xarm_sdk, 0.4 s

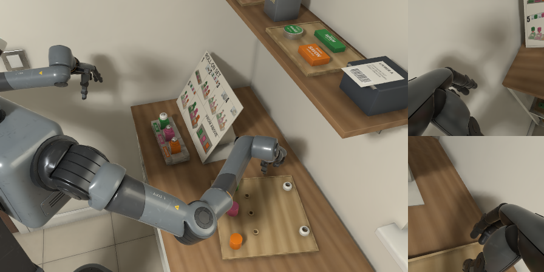R 624 -504 105, 0 1 -100, 98 -18 0, 35, tips 16 21 123, 26 73 125, 6 73 124, -13 40 67. L 544 236 237, 0 0 -100, -97 -26 0, 96, tips 17 13 122, 29 -106 123, 6 -107 125, -18 -107 121. Camera -224 -674 1059, 64 33 -70, 48 -88 2
right.set_servo_cartesian([623.7, -504.4, 105.4, 179.9, -0.6, 79.9])
right.set_gripper_position(312)
right.move_thumb(16.4, 21.1, 123.5)
right.move_index(25.9, 72.6, 124.6)
right.move_middle(5.6, 73.0, 124.4)
right.move_ring(-13.1, 40.2, 66.7)
left.set_servo_cartesian([543.7, 236.2, 236.9, 179.9, 0.0, -74.9])
left.set_gripper_position(850)
left.move_thumb(16.9, 12.6, 122.0)
left.move_index(29.1, -106.0, 123.5)
left.move_middle(5.6, -106.9, 124.6)
left.move_ring(-18.0, -107.0, 121.0)

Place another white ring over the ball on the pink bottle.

right.set_servo_cartesian([642.5, -576.8, 73.8, 179.6, -0.1, 77.9])
right.set_gripper_position(309)
right.move_thumb(16.5, 21.5, 123.5)
right.move_index(25.7, 72.3, 124.6)
right.move_middle(5.6, 72.6, 124.4)
right.move_ring(-13.1, 40.2, 66.8)
left.set_servo_cartesian([543.7, 236.1, 236.8, 179.9, 0.0, -74.9])
